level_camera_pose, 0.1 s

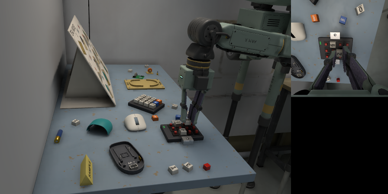R 151 335 629, -3 100 -4, 97 4 22, 16. Base. Camera 396, 3 41 91, 100 -7 0
R538584407497600496597504522016 B500500500

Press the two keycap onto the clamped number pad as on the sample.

R538584406500600500598500521008
